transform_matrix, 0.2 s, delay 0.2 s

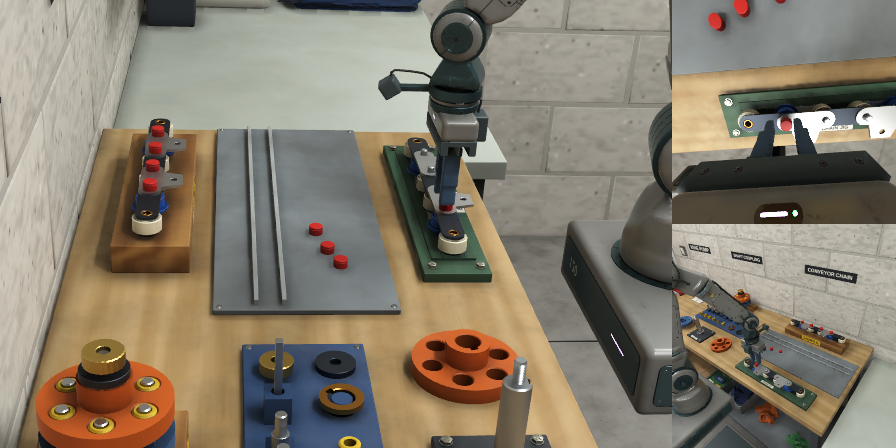R 354 -103 71, 1 0 -100, 1 -100 0, 27. Base. Camera 643 1259 698, -9 -89 -44, -100 8 5
matrix: 1.000 0.013 0.006 0.354 0.013 -1.000 -0.002 -0.103 0.006 0.002 -1.000 0.071; gripper: 0.027
base: 0.000 0.000 0.000

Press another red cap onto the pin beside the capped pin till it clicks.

matrix: 0.989 0.147 -0.002 0.434 0.147 -0.989 -0.001 -0.057 -0.002 0.001 -1.000 0.063; gripper: 0.035
